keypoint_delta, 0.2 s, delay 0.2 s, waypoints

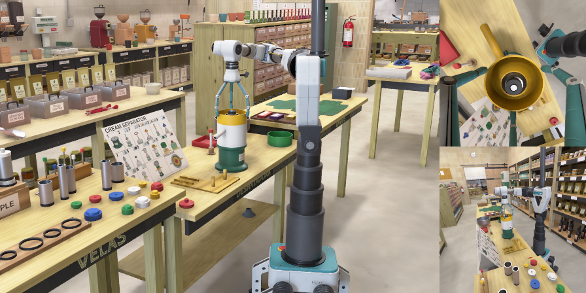R 57 503 2195, 0 100 0, 2 0 -100, 138, tips 0 -72 199, 68 40 200, -65 39 200. Base. Camera 773, 0 29 96, 100 0 0

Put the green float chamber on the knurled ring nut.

R500454510499501523500501478t500485500i511506500m489506500 B500499500
